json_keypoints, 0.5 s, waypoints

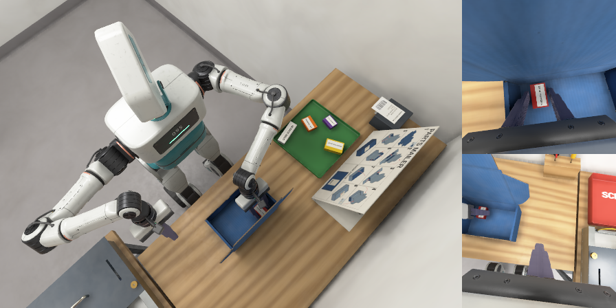R 390 -267 198, 34 -1 -94, -4 -100 -1, 0. L 534 31 22, 34 -2 -94, -5 -100 0, 51. Base. Camera 655 -131 1212, -30 20 -93, 72 69 -8
{"right": {"points": [349.6, -266.0, 311.0, 390.8, -256.9, 198.2, 390.1, -276.9, 198.1]}, "left": {"points": [493.3, 32.7, 134.6, 532.4, -4.7, 21.8, 536.0, 66.0, 21.8]}, "base": [0.0, 0.0, 0.000]}

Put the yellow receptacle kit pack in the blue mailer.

{"left": {"points": [485.9, 43.9, 218.1, 525.6, 6.9, 105.4, 528.3, 77.7, 105.4]}, "base": [0.0, -0.1, 0.000]}
